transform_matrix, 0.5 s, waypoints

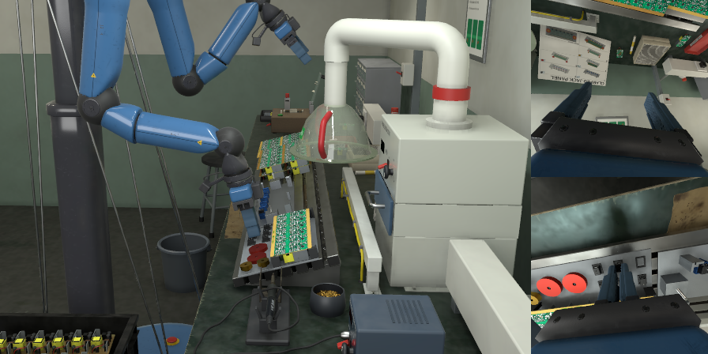R 373 -239 60, 26 -1 -97, 0 100 -1, 9. L 502 323 428, 64 16 -75, -6 98 16, 94. Base. Camera 452 -1659 608, -3 96 -28, 100 4 0
right matrix: -0.966 0.004 0.260 0.373 0.003 1.000 -0.007 -0.239 -0.260 -0.006 -0.966 0.060; gripper: 0.009
left matrix: -0.766 -0.059 0.640 0.502 0.059 0.985 0.162 0.323 -0.640 0.162 -0.751 0.428; gripper: 0.094
base: 0.000 0.000 0.000

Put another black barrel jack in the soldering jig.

right matrix: -0.966 0.004 0.260 0.361 0.002 1.000 -0.006 -0.215 -0.260 -0.006 -0.966 0.111; gripper: 0.006
